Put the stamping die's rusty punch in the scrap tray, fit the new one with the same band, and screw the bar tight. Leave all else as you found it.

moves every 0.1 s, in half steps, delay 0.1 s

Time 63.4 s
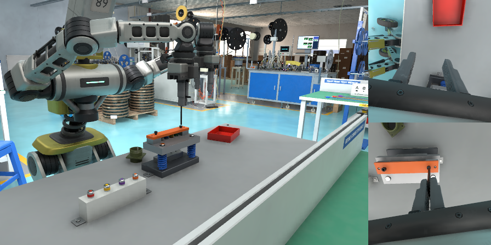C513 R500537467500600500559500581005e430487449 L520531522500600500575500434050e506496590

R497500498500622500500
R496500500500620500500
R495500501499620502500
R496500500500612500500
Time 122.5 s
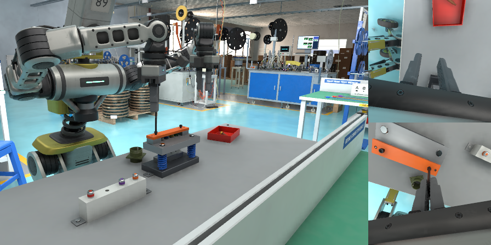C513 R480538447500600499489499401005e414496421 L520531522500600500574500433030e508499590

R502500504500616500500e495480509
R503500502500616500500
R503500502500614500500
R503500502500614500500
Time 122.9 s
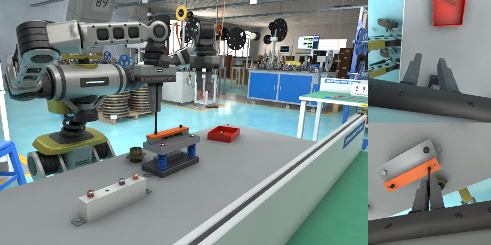C513 R480538448500600500413500451005e413493423 L520531522500600500574500433030e508499590

R504500500500614500500e496478511
R504500500498614499500
R503500499498616499500
R503500499500616500500
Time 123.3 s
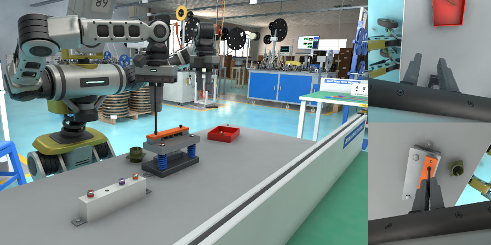C513 R481538448500600500405500532005e413489425 L520531522500600500574500433030e508499590

R502500497500614500500
R502500497500614500500e495476516
R502500497500614500500
R500500496500616500500
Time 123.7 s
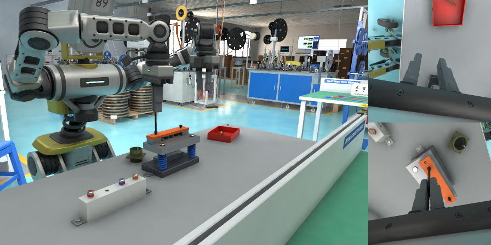C513 R481538447500600500461500592005e412485428 L520531522500600500574500433030e508499590

R499500497500616500500
R499502497497614501500
R499502497499614502500e496474523
R498502496500614500500
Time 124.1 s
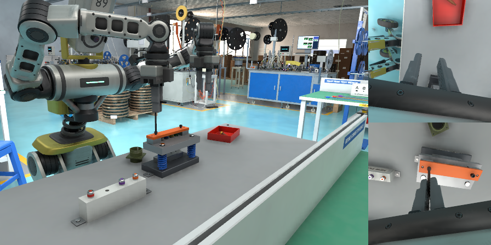C513 R482538447500600500543500591005e411480431 L520531522500600500574500433030e508499590

R497502498500614500500
R496502500500614500500
R496502500500614500500
R496502500500614500500
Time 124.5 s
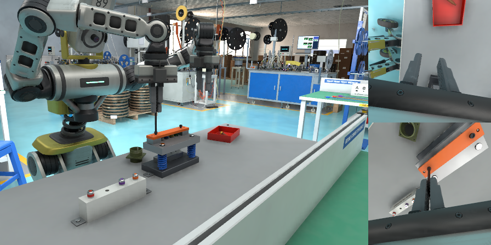C513 R481538446500600500596500529005e410475435 L520531522500600500574500433030e508499590

R497502501499616502500e499492509
R496502502499616502500e499498502
R496502502500614500500
R496502502501614498500
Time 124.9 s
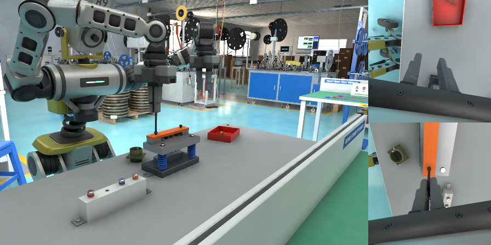C513 R480538446500600499585500447005e409472438 L520531522500600500574500433030e508499590

R498502503500614500500
R500500504502608501500
R501492503500568500500
R500482500500518500500
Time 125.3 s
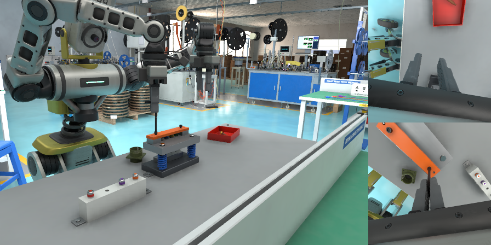C513 R480538447500600500523500403005e409468444 L520531522500600500574500433030e508499590

R501482498500454500500
R500494496500406500500
R502502497502384501500
R502502497500380500500
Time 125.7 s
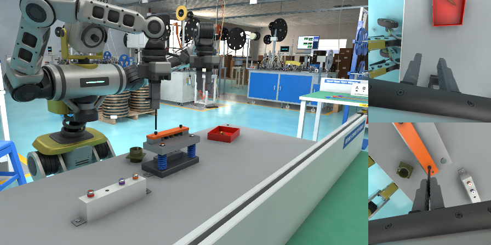C513 R480536446500600500560500420005e409469442 L520531522500600500574500433030e508499590

R504500498500380500500e504522474
R504500498500380500500
R504500500500380500500
R504500500500380500500
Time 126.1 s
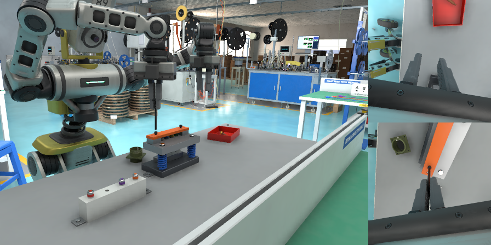C513 R480536446500600500600500496005e409475435 L520531522500600500574500433030e508500590

R503500502500380500500
R503502502500380500500
R503502502500378500500e506522485
R502502504500378500500
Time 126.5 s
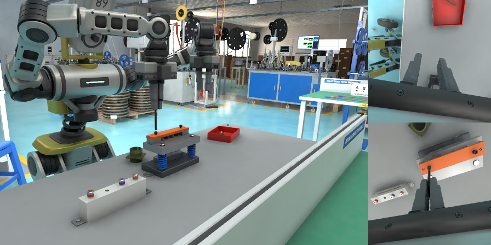C513 R481536446500600500575500566005e411480430 L520531522500600500574500433030e508499590

R500500504500380500500
R501500503500380500500e503514490
R501502503502380501500
R500500504500378500500
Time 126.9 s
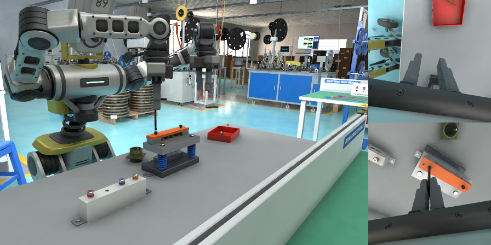C513 R481536447500600500485500599005e412484428 L520531522500600500574500433030e508499590

R498502503500378500500e503516490
R498500503500380500500
R496500502500380500500
R495502501500378500500
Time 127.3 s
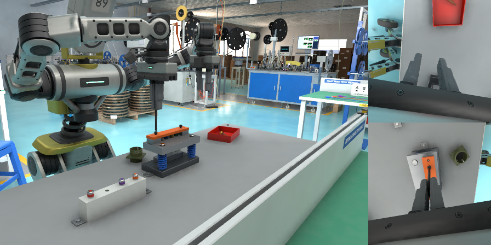C513 R481536448500600500414500551005e413488426 L520531522500600500574500433030e508499590

R496502500500378500500
R497500501499380502500e504516493
R497500501499380502500
R496502500502388501500
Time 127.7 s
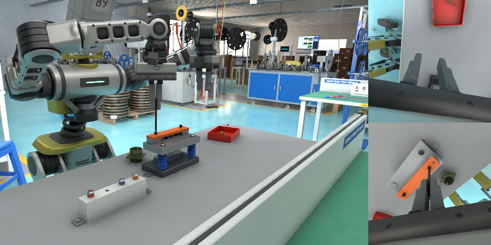C513 R480537448500600500403500476005e413493423 L520531522500600500574500433030e508499590

R498502499502428501500
R498500499500472500500
hold
hold
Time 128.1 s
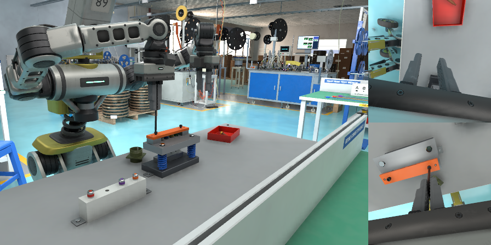C513 R480537448500600500430500429005e414495422 L520531522500600500574500433030e508499590

R501502498
R501504498
R501508498
R500508500
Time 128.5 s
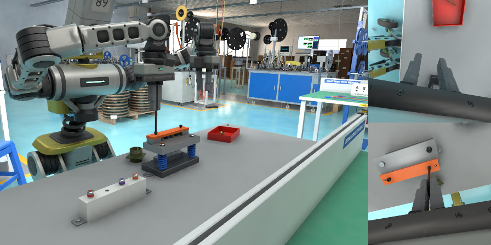C513 R480537448500600500429500429005e414495422 L520531522500600500574500433030e508499590

R500506500
hold
hold
R502502501500548500500
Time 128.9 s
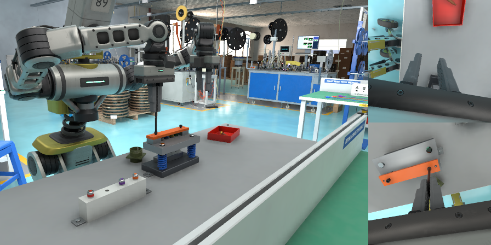C513 R480538448500600500429500429005e414496422 L520531522500600500574500433030e508499590

R503502502500596500500e495480509
R504502500500616500500
R504502500500618500500
R504502500500620500500
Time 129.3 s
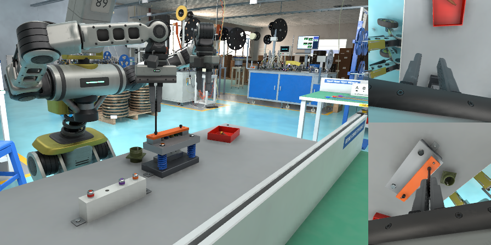C513 R480538448500600500403500477005e413493423 L520531522500600500574500433030e508500590

R505502499498620499500
R504502498498618499500e497478512
R504502498500618500500
R502502497500618500500
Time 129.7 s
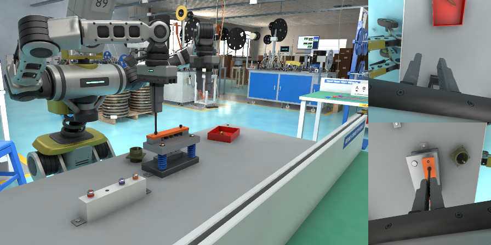C513 R481538447500600500426500568005e413489425 L520531522500600500574500433030e508500590

R502502497500620500500
R502502497500620500500e495476513
R500502496500618500500
R500502496498618499500
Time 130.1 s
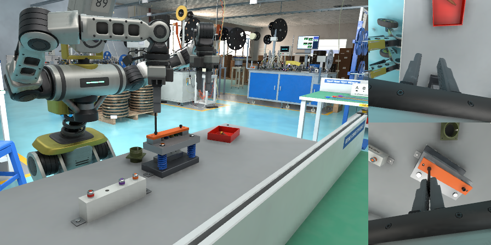C513 R482538447500600501505499600005e412485427 L520531522500600500574500433030e508499589

R498502496497618501500
R498502496499618502500
R498502496500620500500e494472522
R497502498500620500500
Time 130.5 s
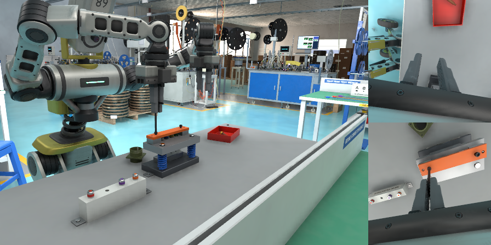C513 R481538446500600500579500561005e411481430 L520531522500600500574500433030e508499590

R497502498497618501500
R496502500499618502500
R497502501500620500500
R496502502500620500500e497480521
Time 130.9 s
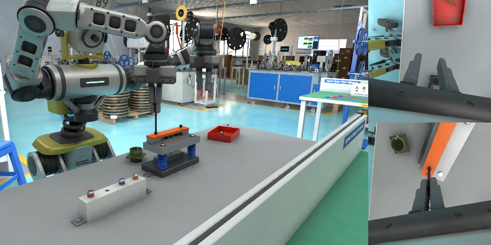C513 R480538446500600501598500478005e410475435 L520531522500600500574500433030e508500590

R496502502499618502500e498484520
R498502503499618502500
R498500503500610500500
R499492502500570500500
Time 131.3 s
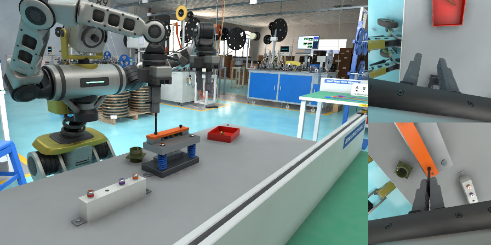C513 R480538446500600500547500412005e409471440 L520531522500600500574500433030e508499590

R500482500500518500500
R501484498500456500500
R501494498500406500500
R502502497500384500500
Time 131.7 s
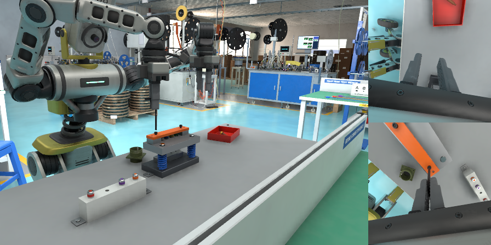C513 R480536446500600500540500409005e409469442 L520531522500600500574500433030e508499590

R505500496500380500500
R504500498500380500500
R503500499500380500500
R504502500500380500500
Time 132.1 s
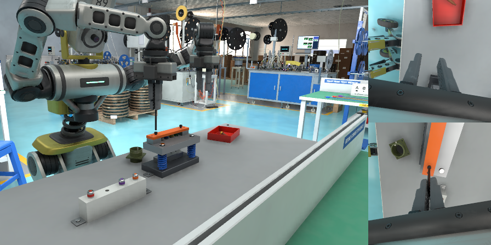C513 R480536446500600500598500482005e409475435 L520531522500600500574500433030e508499590

R504502500500380500500
R503502502500378500500e506520485
R503500502500378500500
R502500504501380498500
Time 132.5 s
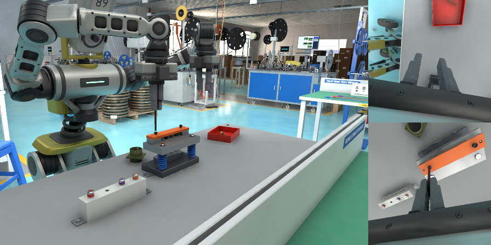C513 R481536446499600500576501565005e411481430 L520531522500600500574500433030e508499590

R502500504500380500500
R502500504500380500500e504514493
R500502504500378500500
R500502504500378500500
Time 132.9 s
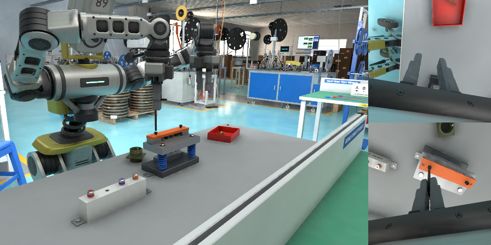C513 R482536447500600500498500600005e412485428 L520531522500600500574500433030e508499590

R498502503502380501500e505518491
R498500503502380501500
R496500502500380500500
R496500502500378500500
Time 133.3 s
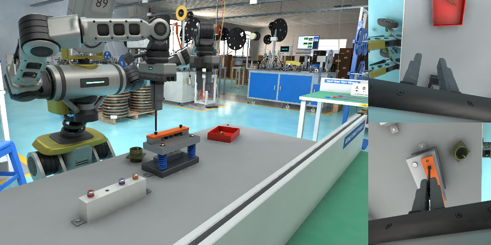C513 R481537447500600500429500570005e413489425 L520531522500600500574500433030e508500589

R497500501500378500500
R497502501500380500500e502514492
R496502500500380500500
R496500500500378500500
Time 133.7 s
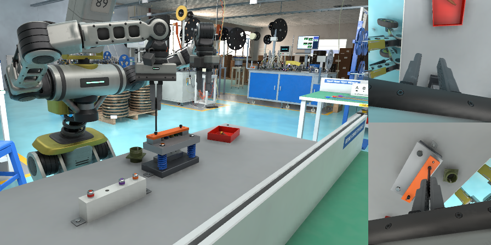C513 R481537448500600500402500478005e414493423 L520531522500600500574500433030e508499589

R497500498500386500500
R498500499500428500500
hold
R500500500499496502500
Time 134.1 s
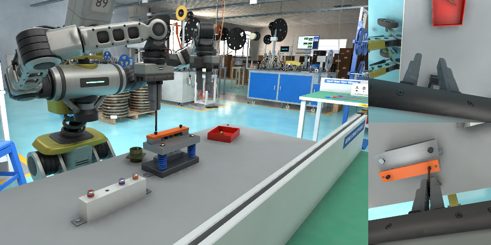C513 R480537447500600500436500423005e414496422 L520531522500600500574500433030e508499590

hold
R500500500500500500500
R500502500
R500506500
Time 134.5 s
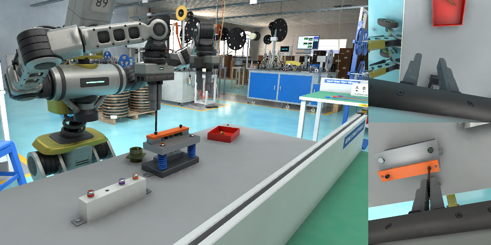C513 R480537447500600500436500423005e414496422 L520531522500600500574500433030e508499590

R500512500
R500510500
R500506500
hold
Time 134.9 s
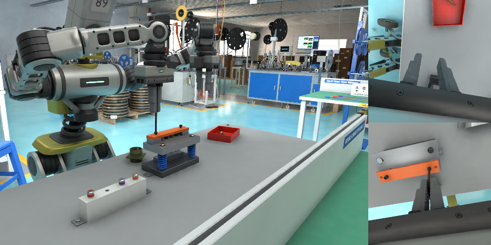C513 R480538447500600500436500423005e414497421 L520531522500600500574500433030e508499590

hold
R502502501500548500500
R503502502500598500500e496482507
R503502502500620500500
R504502500500620500500
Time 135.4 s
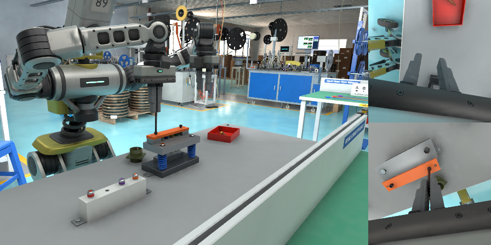C513 R480538448500600500414500449005e414495422 L520531522500600500574500433030e508499590

R504502500500620500500
R504502498500620500500
R504502498500620500500e496476511
R504502498500620500500
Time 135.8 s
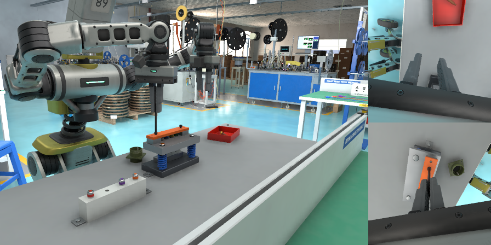C513 R481539448500600500406500534005e414492424 L520531522500600500574500433030e508499590

R502502497498620499500
R502502497498620499500
R500502496500620500500
R500502496499620502500
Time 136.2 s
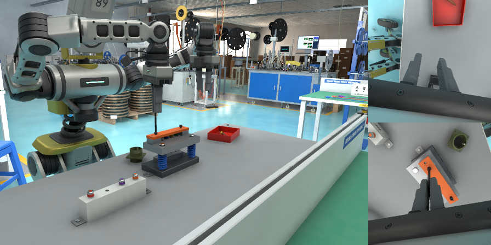C513 R481539447500600500456500590005e412487426 L520531522500600500574500433030e508499590

R500502496499620502500e495476516
R499502495500620500500
R498502496500620500500
R498502496499620502500
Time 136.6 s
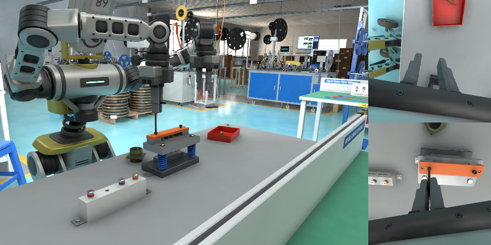C513 R481539446500600501551500586005e411483428 L520531522500600500574500433030e508499590

R497502498497622501500e494472522
R496502500497622501500
R496502500500620500500
R496502500500620500500
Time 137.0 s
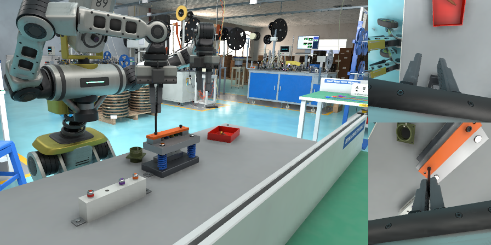C513 R481539446500600500599500515005e410478432 L520531522500600500574500433030e508499590

R496502502499620502500e497470533
R496502502499620502500
R498502503499620502500
R498500503500612500500
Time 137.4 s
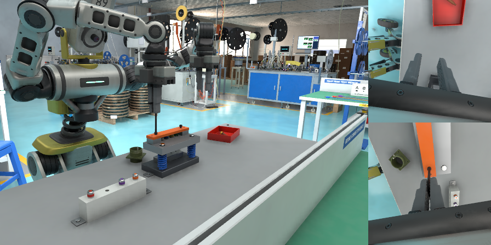C513 R480539446500600500574500433005e409472438 L520531522500600500574500433030e508499590

R499492502500570500500
R500484500500518500500
R501484498500456500500
R502492497500406500500
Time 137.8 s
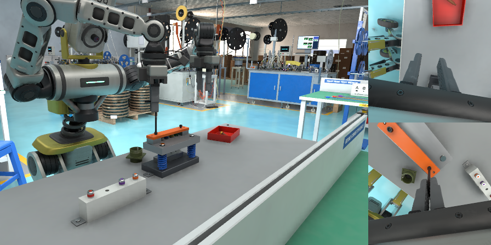C513 R480537447500600500532500405005e409469443 L520531522500600500574500433030e508499590

R502500497500384500500
R504502498500380500500
R504502498500380500500e505524475
R504502498500380500500
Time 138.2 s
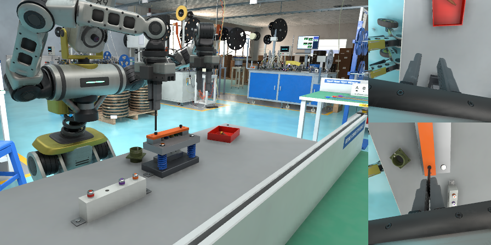C513 R480536446500600500589500454005e409473436 L520531522500600500574500433030e508499590

R504500500500380500500
R503500502500378500500
R503500502500378500500
R503502502500380500500
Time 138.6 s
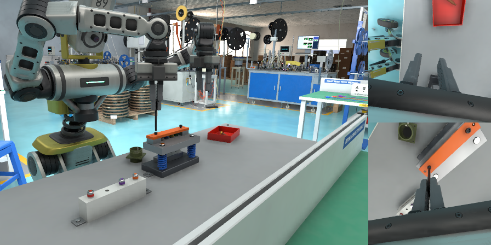C513 R481537446500600500592500539005e410479431 L520531522500600500574500433030e508499590

R503502502500380500500e505520487
R502502504500380500500
R500500504500380500500
R500500504500378500500
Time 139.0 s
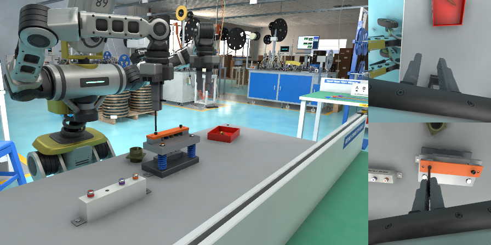C513 R481537446500600500538500592005e412484428 L520531522500600500574500433030e508499590

R500500504502378501500
R498502503502380501500e503518490
R498502503500380500500
R496500502500378500500
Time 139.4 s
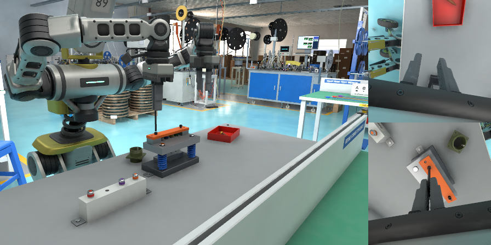C513 R481537447500600500444500583005e413489425 L520531522500600500574500433030e508499590

R497500501500378500500
R497500501500380500500
R496502502500380500500e504516493
R496502500500380500500
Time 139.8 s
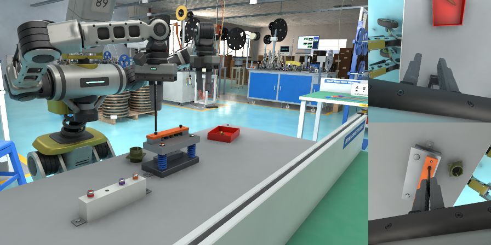C513 R481537448500600500400500508005e414493423 L520531522500600500574500433030e508499590

R497500498500378500500
R497500498502386501500
R498500499499428502500
hold
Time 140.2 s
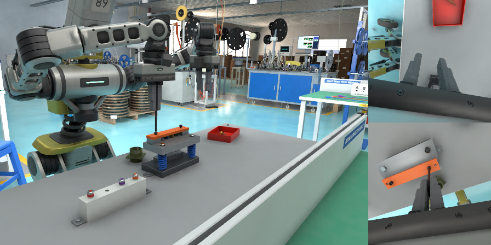C513 R480537448500600500429500429005e414497421 L520531522500600500574500433030e508499590

R500500500500496500500
hold
hold
R500506500
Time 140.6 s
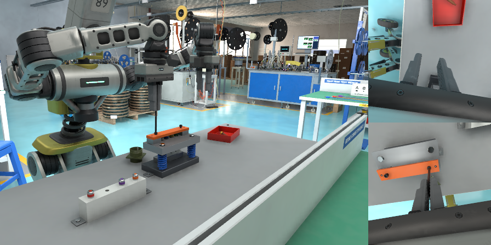C513 R480537447500600500438500421005e414497421 L520531522500600500574500433030e508499590

R500512500
R500510500
hold
hold
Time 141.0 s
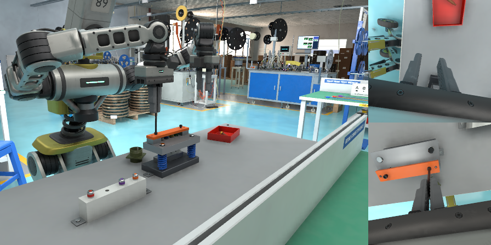C513 R480539447500600500438500422005e414498421 L520531522500600500574500433030e508499590

R502502501500548500500e498488503
R503502502500596500500
R503502502500618500500
R504502500500620500500
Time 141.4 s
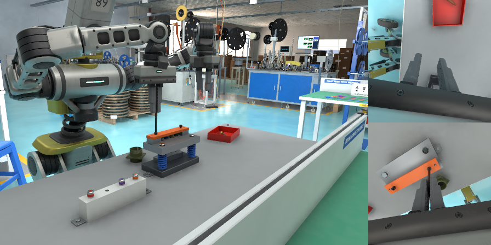C513 R480539448500600500410500456005e414496422 L520531522500600500574500433030e508499590

R504502500500620500500e497480510
R504502500500620500500
R504502498498620499500
R504502498500620500500
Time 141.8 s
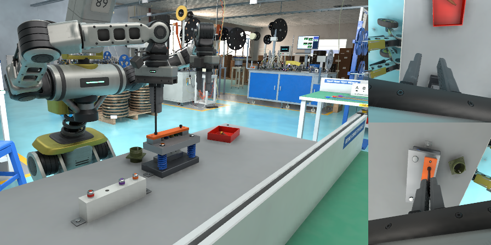C513 R481539448500600500409500541005e414492424 L520531522500600500574500433030e508500590

R502502497500620500500
R502502497500620500500e495474513
R502502497497620501500
R500502496499620502500
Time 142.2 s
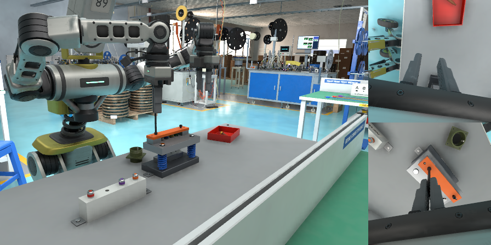C513 R481539447500600501474500597005e413488425 L520531522500600500574500433030e508500590

R500502496500620500500
R499502495500620500500
R498502496497620501500
R497502498497620501500e492472518
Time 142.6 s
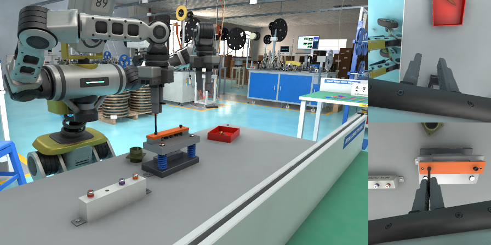C513 R481539446500600501558500582005e412484428 L520531522500600500574500433030e508500590

R497502498498620499500
R497502498500620500500
R496502500500620500500
R496502500499622502500
